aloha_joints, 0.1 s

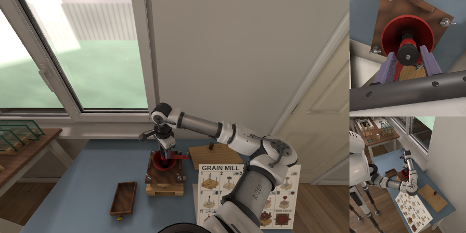R joints 43 92 -80 126 -82 97 -53, 602 130 244, 0 1 -100, 69 72 0, 46. Torso joints 679. Base. Camera 256 16 725, 79 15 -60, 18 -98 0
[0.758, 1.609, -1.393, 2.198, -1.434, 1.685, -0.923, 0.41, 0.679, 0.000, 0.000, 0.000]

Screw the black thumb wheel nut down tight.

[0.753, 1.586, -1.382, 2.195, -1.442, 1.709, -1.401, 0.41, 0.679, 0.000, 0.000, 0.000]
